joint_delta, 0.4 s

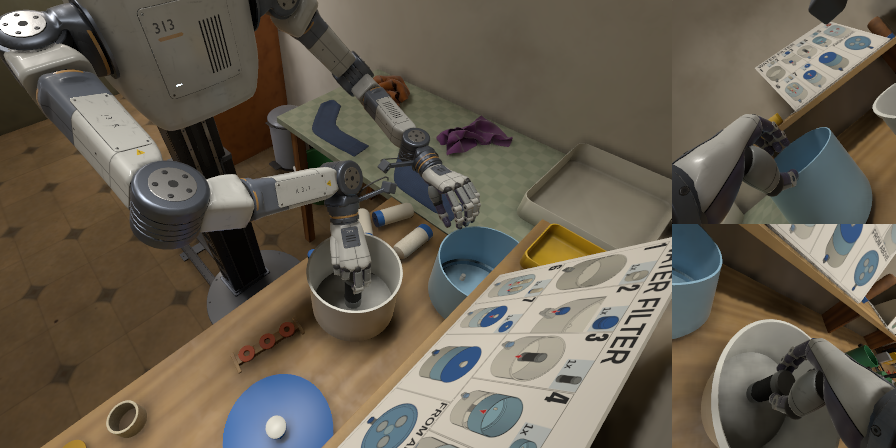R joints 71 1 -109 83 41 -91 123, 516 43 122, -1 -3 -100, 87 -50 1, 33, tips 15 22 124, 24 68 125, 6 71 125, -10 43 56, -22 41 51. L joints 1 42 -19 96 129 -2 -89, 594 277 179, 68 -24 -69, -65 24 -72, 37, tips 15 -21 124, 21 -73 125, 4 -73 125, -12 -73 121, -27 -75 109. Torso joints 848. Base. Camera 803 -268 781, -49 44 -75, 68 73 -2

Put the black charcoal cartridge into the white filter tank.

R501500501501500500500510t500495500i500506500m500506500r500500500l501499501 L500500500500500500500501t500500500m500500500r500500500l499500500 B500500500
